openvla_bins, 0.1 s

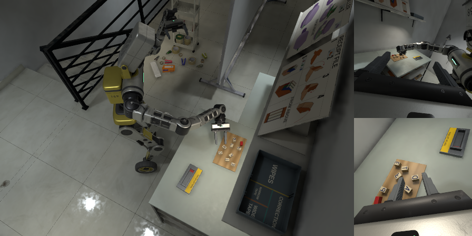R 275 152 1469, 6 99 11, -100 6 0, 45. L 7 -533 1509, 29 85 -45, -96 26 -14, 110. Base. Camera 1439, -3 -52 -85

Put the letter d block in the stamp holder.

128 135 131 128 128 128 101 128 128 128 128 128 128 255 128 128 128
